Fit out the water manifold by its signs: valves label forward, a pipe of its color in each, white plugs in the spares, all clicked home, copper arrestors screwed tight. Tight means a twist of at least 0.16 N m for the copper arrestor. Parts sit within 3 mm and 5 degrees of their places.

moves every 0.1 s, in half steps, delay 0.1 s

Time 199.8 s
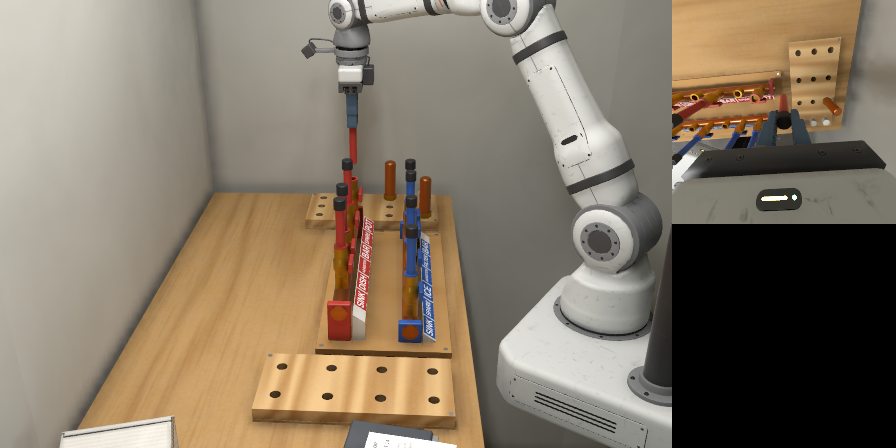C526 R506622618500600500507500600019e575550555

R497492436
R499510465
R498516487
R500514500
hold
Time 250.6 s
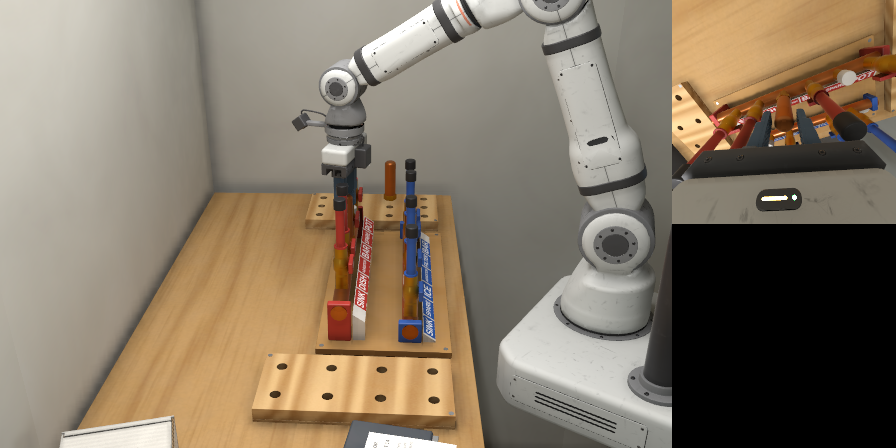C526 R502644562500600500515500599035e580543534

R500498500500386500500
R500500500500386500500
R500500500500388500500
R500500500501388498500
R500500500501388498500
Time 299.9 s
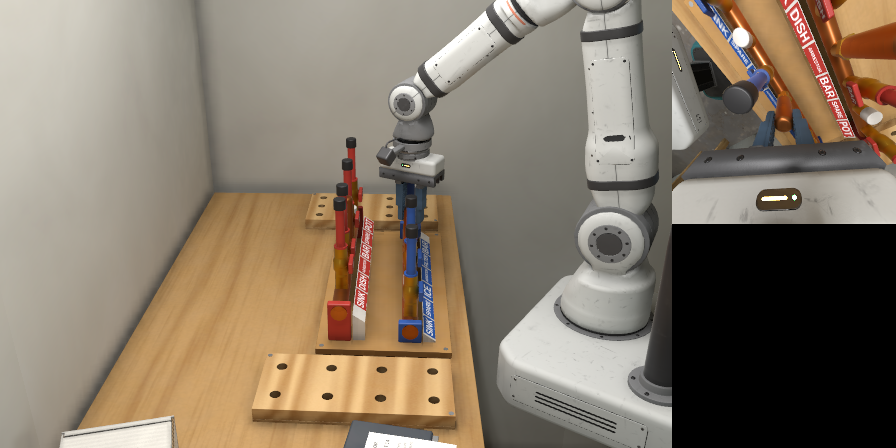C526 R533653567501600500426501567024e597538531

R497502500502610501500
R497502500502610501500
R497502500502610501500
R497502500502610501500
R497502500502608501500
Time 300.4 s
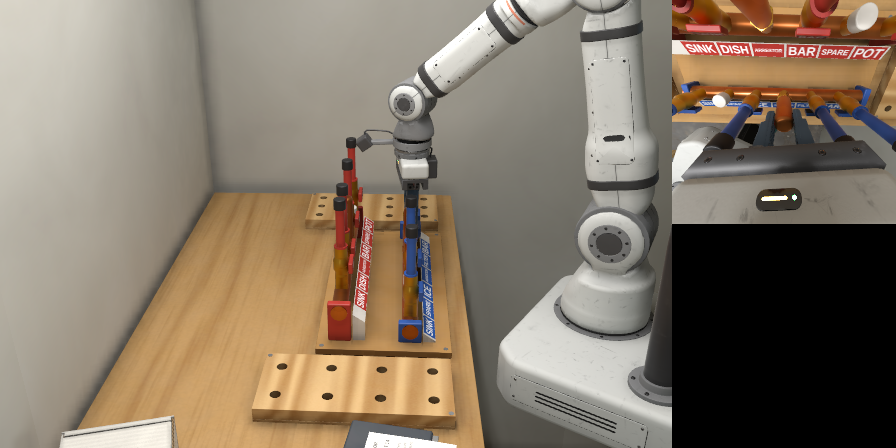C526 R533653567501600499516501599024e597538531

R497502500502608501500
R497502500502610501500
R497502500502610501500
R497502500502610501500
R497502500502610501500
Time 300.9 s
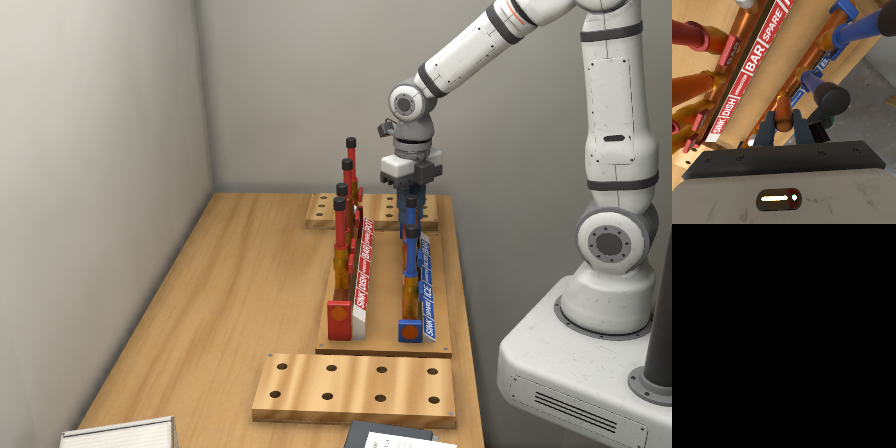C526 R533653567500600499591500542024e597538531

R497502500502610501500
R497502500502610501500
R497500500502610501500
R497500500502610501500
R497500500500608500500
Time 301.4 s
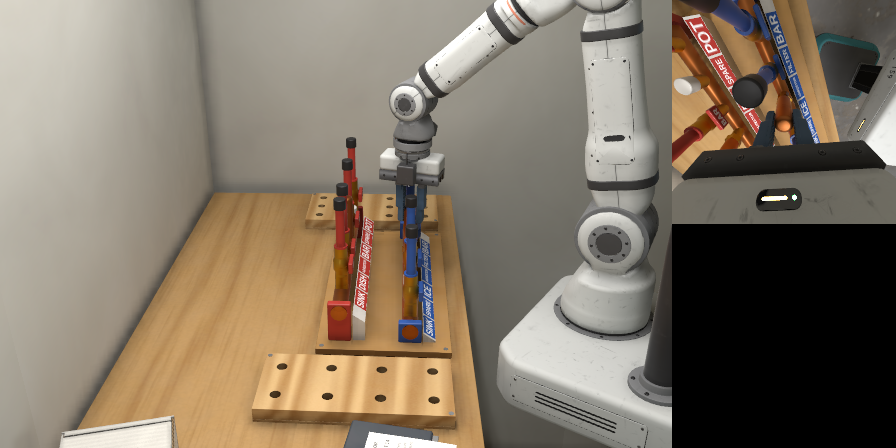C526 R533653567500600499584500446024e597538531

R497500500500608500500
R497500500500606500500
R497500500500594500500
R497500500500580500500
R497500500500572500500
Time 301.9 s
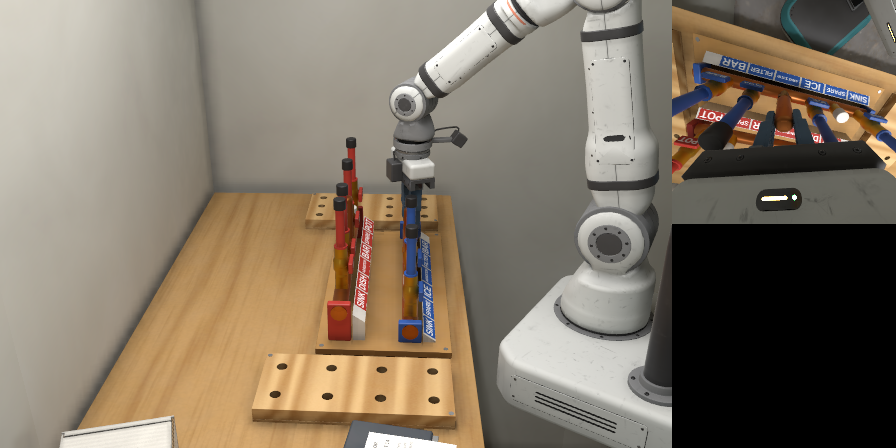C526 R532653567500600499515499401025e597538531

R499502502500566500500
R502502501500544500500
hold
hold
hold
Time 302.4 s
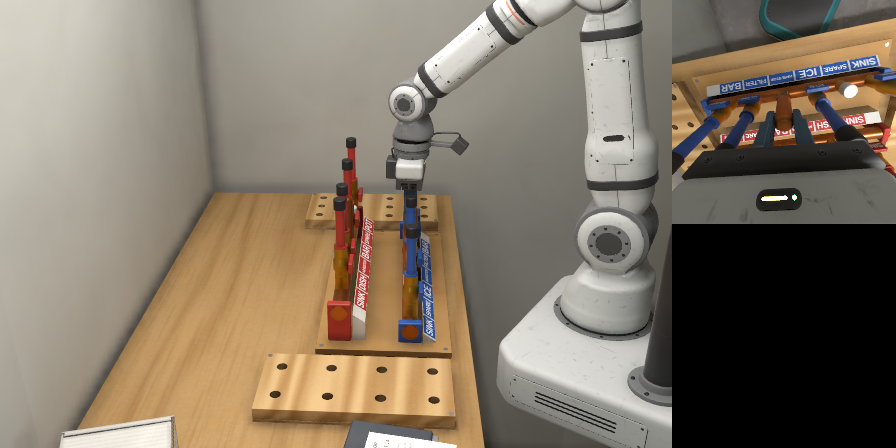C526 R532653567500600499484499401024e597538531

R500502500500502500511
hold
hold
R500496500
R500478500
R500456500
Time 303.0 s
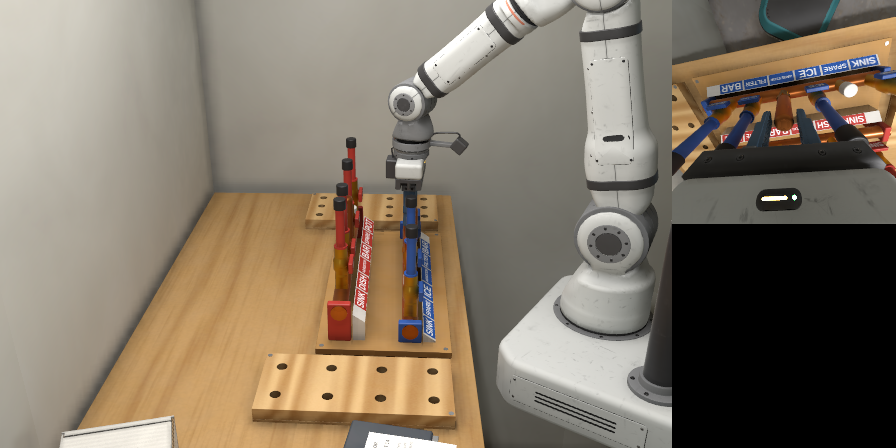C526 R532652567500600499483499401035e598538531

R501426498
R501400498
R501386498
R500384500
R500384500
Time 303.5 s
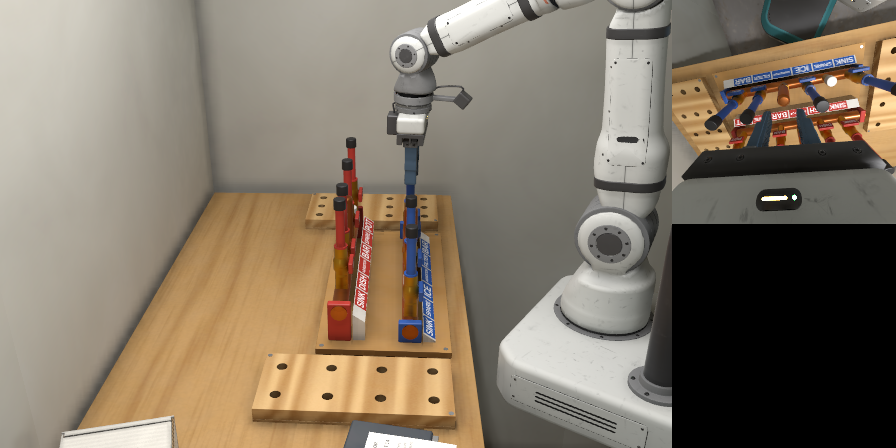C526 R532626567500600500483499401035e609537524

R502388501
R500398500
R500414500
R500440500501500498500
R500464500
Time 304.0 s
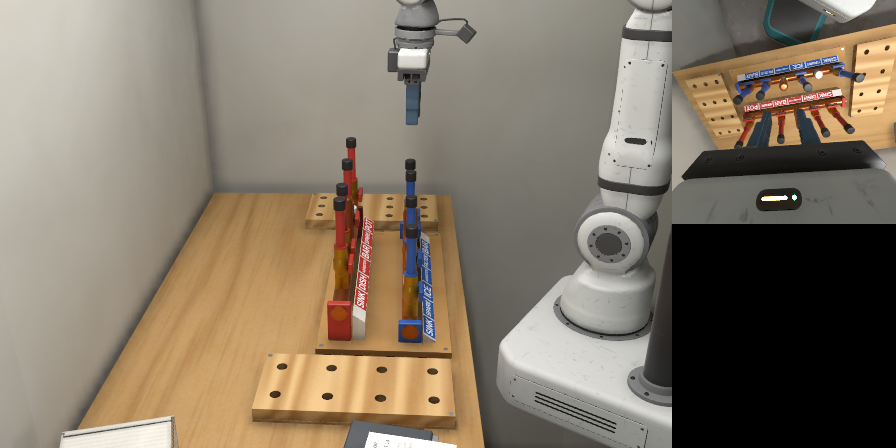C526 R532601567500600500483500401035e613537522

R500482500
hold
hold
hold
hold
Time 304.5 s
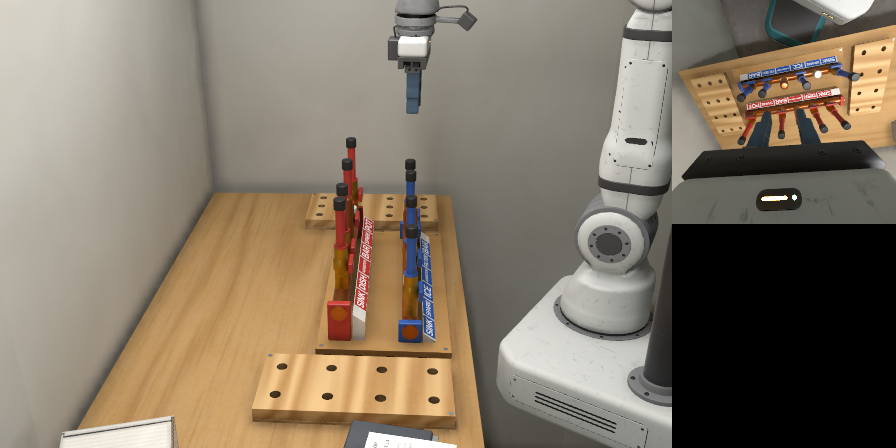C526 R532599567500600500483500401035e613537522

hold
hold
hold
hold
hold
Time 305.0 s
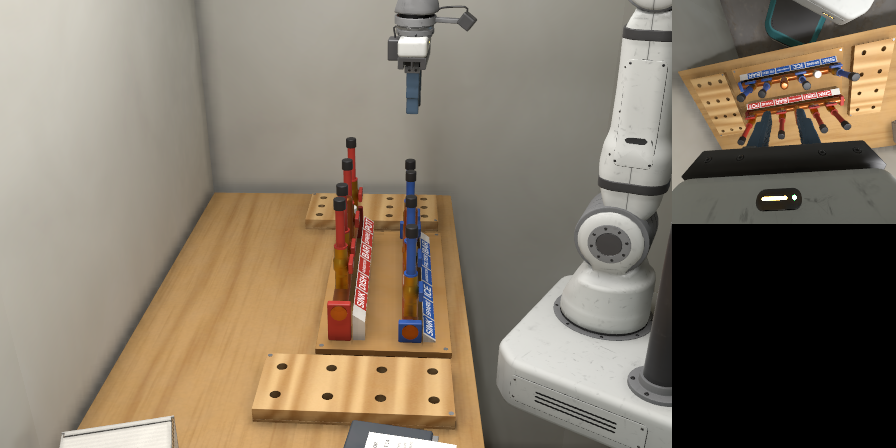C526 R532599567500600500483500401035e613537522

done
